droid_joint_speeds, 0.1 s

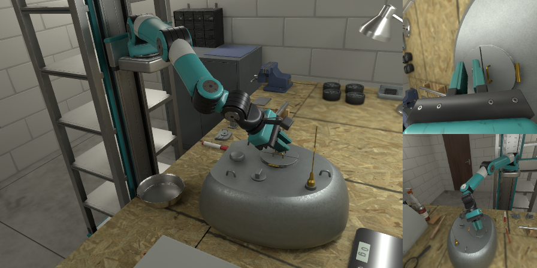R joints 35 84 39 -50 29 6, 869 -317 1067, 55 43 -71, 7 -88 -48, 13. Torso joints 927. Camera 1098 -1082 1529, -48 74 -47, 86 51 -8

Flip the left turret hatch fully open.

[-0.23, -0.59, 1.03, 0.78, -0.40, -0.66, 0.86, 0.000]
